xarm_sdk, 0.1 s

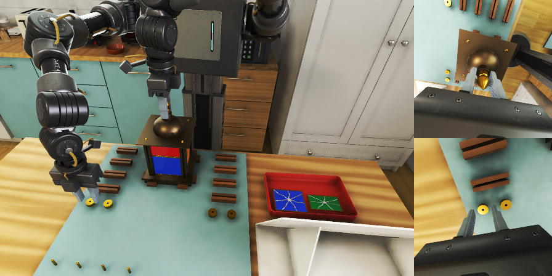R 645 -183 44, 0 0 -100, -9 100 0, 36. L 459 5 241, 0 0 -100, -100 -9 0, 29. Base. Camera 1005 224 610, -77 -14 -63, -19 98 1
right.set_servo_cartesian([645.4, -183.4, 44.4, -179.9, -0.1, -174.6])
right.set_gripper_position(277)
left.set_servo_cartesian([458.8, 4.8, 241.2, 179.8, -0.1, -84.7])
left.set_gripper_position(223)
base.move(0.0, 0.0, 0.0)

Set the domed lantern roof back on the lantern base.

right.set_servo_cartesian([645.0, -183.0, 33.3, -179.9, 0.0, -174.7])
left.set_servo_cartesian([459.2, 4.7, 240.0, 179.8, -0.1, -84.7])
left.set_gripper_position(355)
